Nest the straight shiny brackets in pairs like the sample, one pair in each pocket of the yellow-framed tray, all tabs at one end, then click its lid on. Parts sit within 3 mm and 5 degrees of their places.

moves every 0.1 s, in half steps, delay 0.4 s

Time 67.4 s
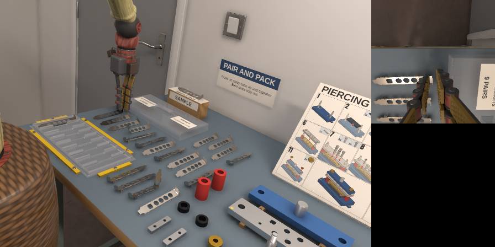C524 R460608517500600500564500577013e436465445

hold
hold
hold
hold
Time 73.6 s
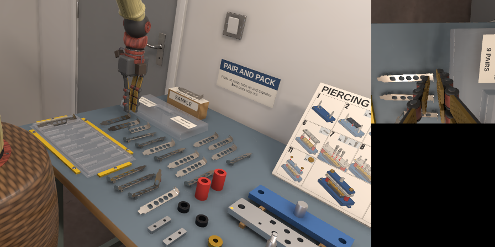C524 R468606508500600499565500576013e440462439

R500496498500500500487
hold
hold
hold
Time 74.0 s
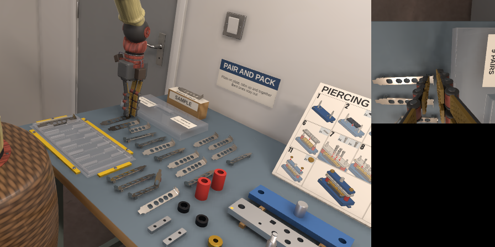C524 R468609508500600500564500577013e440463440

hold
hold
hold
hold
hold
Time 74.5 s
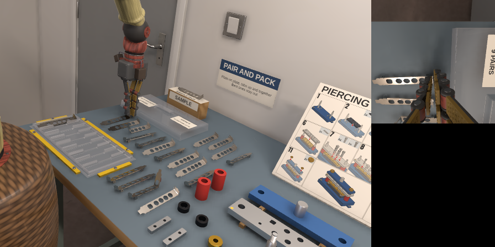C524 R468609508500600500564500577003e440463440

hold
R500484496
R498466496
R492442490
R480432480500502500500
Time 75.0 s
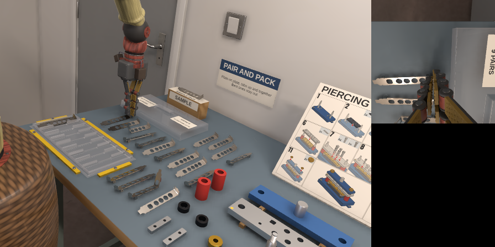C524 R468609508500600500564500577000e440463440

R456444460
R431466443500502500500
R415486431500502500500
R409498425498502502500
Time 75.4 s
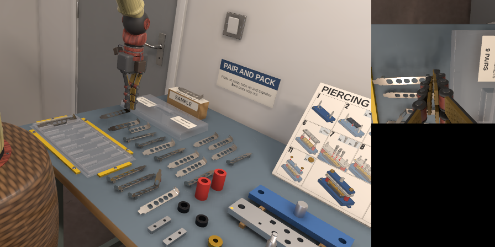C524 R467601507500600500564500576000e439459437

R409512425498504502500
R417522431
R438528449
R462526466
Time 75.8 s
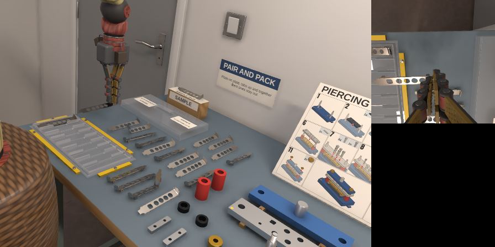C524 R454595496501600501566499575000e430449427

R484516482
hold
hold
hold
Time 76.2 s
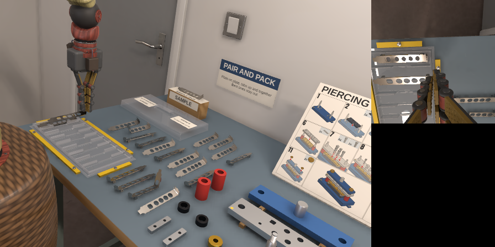C524 R436600482501600500567499574000e422446421

hold
hold
R498506500502500500500
R496518500504500498500
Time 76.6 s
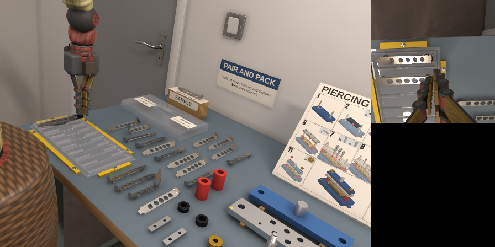C524 R434602481500600500567500574000e422447421

R498522500
R498518498504500500500
R500512498
R500506496500500500510
R500500498500500500507
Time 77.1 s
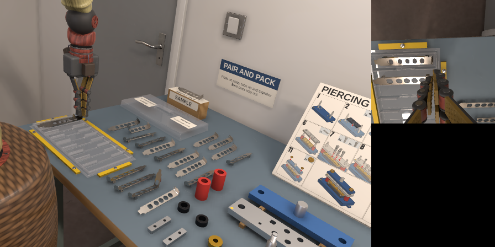C524 R434604481501600501567499574000e422448423

R500498498
hold
hold
hold
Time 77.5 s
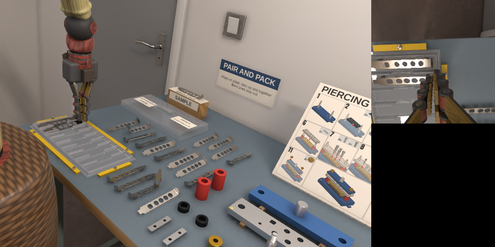C524 R434607481501600502567498574000e422449424

hold
hold
R500484498
R504468498
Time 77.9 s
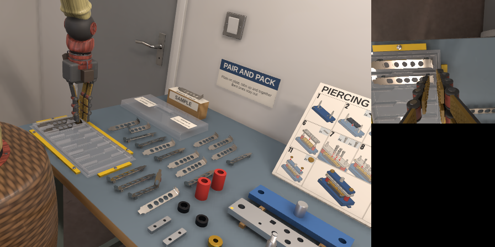C524 R434607481501600502567498574013e422450425

R520454506
R540450514
R572464529498502500500
R598484541
R610496547
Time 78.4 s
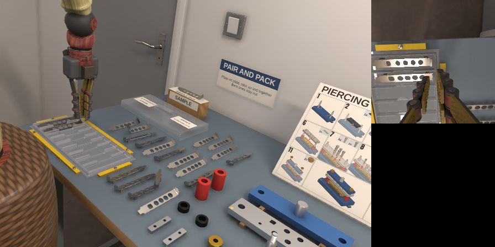C524 R435603481501600503567498574013e422448423

R612496549498500500500
R608496545
R602496541500502498500
R576496529500502498500
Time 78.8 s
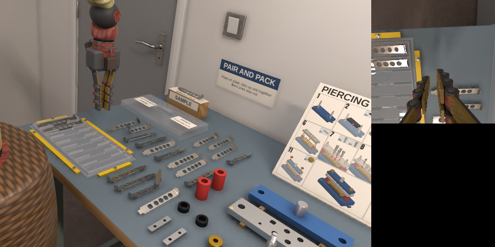C524 R452598489500600502568499574013e428448423

R548496518
R520498506
R506496500
hold
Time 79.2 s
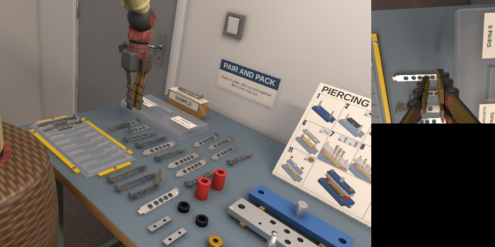C524 R472598498499600500568500573013e440454430

hold
R496516494
R494534492
R494544490
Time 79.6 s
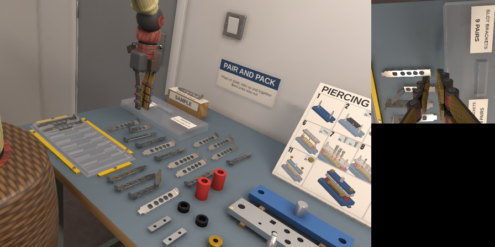C524 R479597500500600500568500573013e443456432

R496538492
R498528494
R500516496
hold
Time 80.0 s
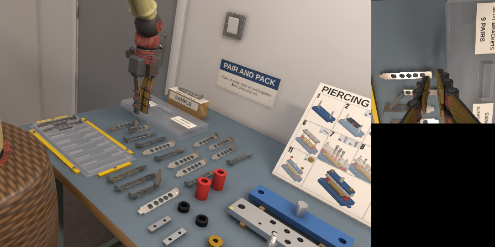C524 R478603500500600500568500573013e444458433

hold
R500496498500500500487
hold
hold
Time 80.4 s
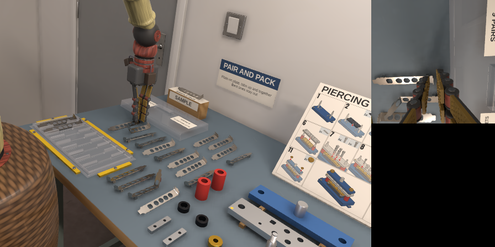C524 R478609499500600500568500573013e445461436

hold
hold
hold
hold
hold
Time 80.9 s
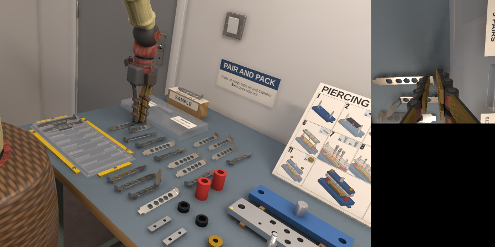C524 R478609499500600500568500573010e445462436

hold
hold
R500482498
R498466496
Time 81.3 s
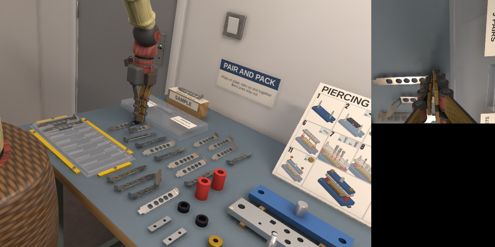C524 R478609499500600500568500573000e445462436

R490444492
R474432484
R444442471
R414468457
R394488447
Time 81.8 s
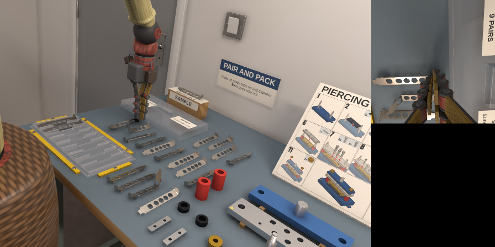C524 R478607499500600500568500573000e444460434

R388496445
R387510443498498502500
R398520447
R422526459
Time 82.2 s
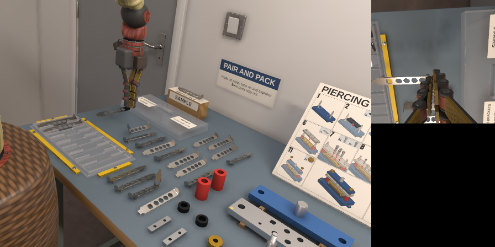C524 R466595494501600501568499573000e436450426

R450524474
R478516486
R494504494
hold
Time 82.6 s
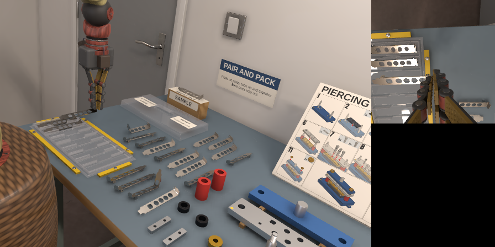C524 R442597482501600500568499574000e424446420

hold
R494504502504500498500
R488514506508498496500
R488518504508498496500
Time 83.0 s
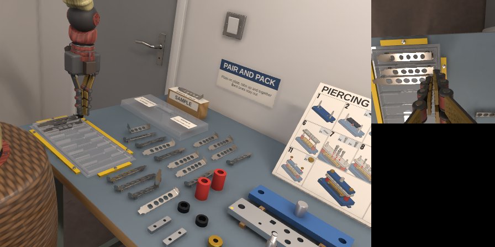C524 R435601479500600500568500574000e422446420

R492516502
R498510500502500498500
R500504498502500498510
R500500496500500500507
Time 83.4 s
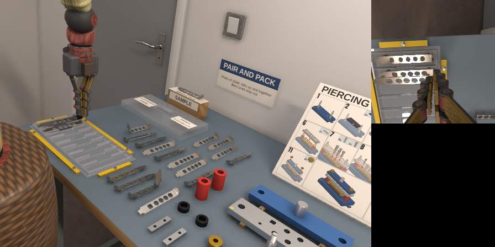C524 R434603480502600502567497574000e421447421

hold
hold
hold
hold
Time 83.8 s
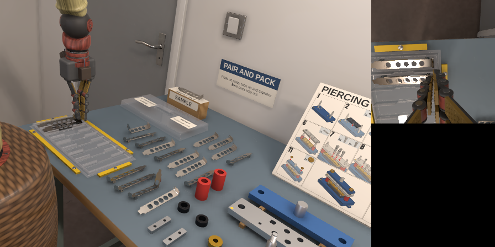C524 R433606481503600504567495574000e420448422

hold
hold
hold
hold
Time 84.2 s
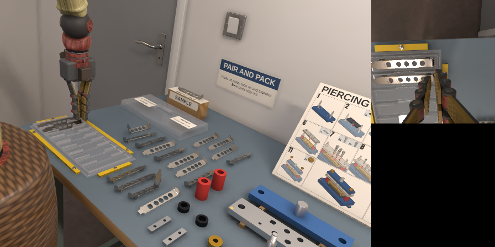C524 R433606481503600504567495574011e421448423

R502502500496500502500
R504506500494502506500
R504506500496502506500
R502502498498500502500
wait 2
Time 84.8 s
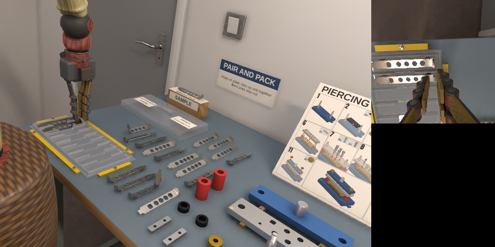C524 R433606481503600503567496574013e421449423

hold
R500496498500500500487
hold
hold
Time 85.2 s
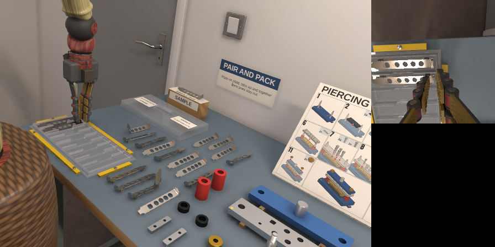C524 R434608481500600500568500574013e422450425

hold
hold
hold
hold
R504496496
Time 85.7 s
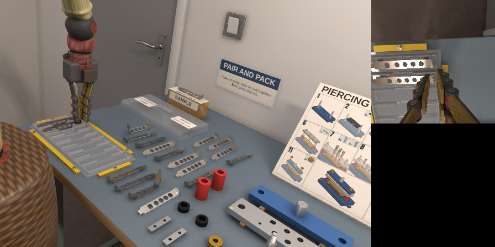C524 R434608481500600500568500574011e422450425

R504496494
hold
R500498496500500500511
hold
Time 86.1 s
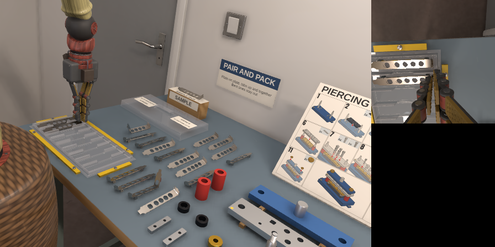C524 R434608481500600500568500574001e422450425

hold
hold
hold
hold
hold
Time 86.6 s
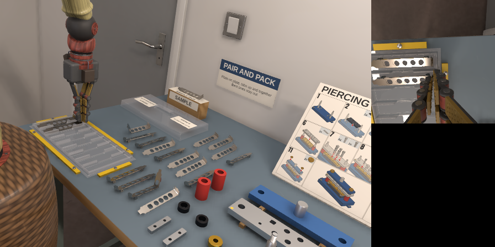C524 R434608481500600500568500574001e422450425

hold
hold
hold
R502482498
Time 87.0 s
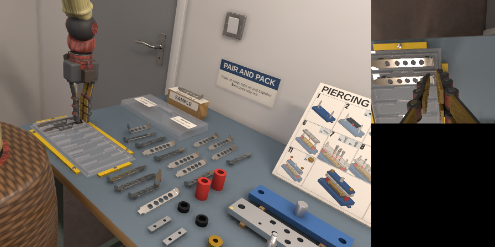C524 R434608481500600500568500574012e422450425

R502466496500496500500
R508452494500482500500
R516450488500462500500
R530464486500434500500
R542484482500410500500
R548496480498398500500
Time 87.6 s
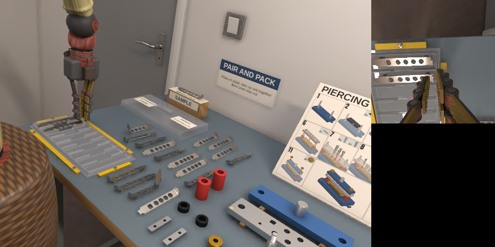C524 R434604481500600500567500574012e422448423

R548498480498394500500
R546498480500392500500
R546496478500392500500
R548496476500392498500
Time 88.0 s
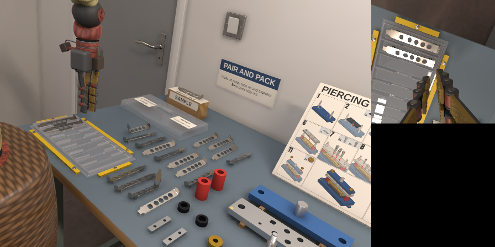C524 R439597479500600501536499593012e424444417

R548496478500392498500
R548498478500392498500
R548498480500392498500
R548498480500392498500
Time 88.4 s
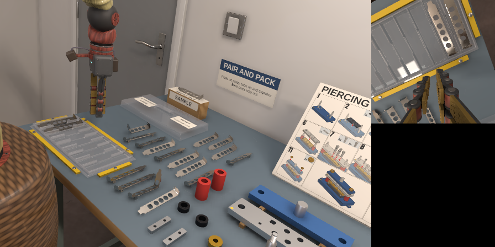C524 R451598474499600500450499586012e428444415

R546496480498392498500
R546496480498396498500
R542496480500404500500
R532498484500426500500
